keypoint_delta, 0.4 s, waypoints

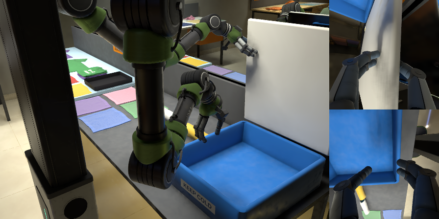R 146 553 953, 0 100 0, -81 0 -58, 56, tips 0 -37 145, 12 36 146, -12 36 147. L 387 344 1321, 73 57 -37, 47 -4 88, 23, tips 0 20 146, 12 -17 145, -12 -24 147. Base. Camera 1644, -2 42 91, 100 4 0

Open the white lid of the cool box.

R500500500496500498504500503t500500500i500500500m500500500 L510498508490504486504502512t500496499i500502499m500507499 B500500500
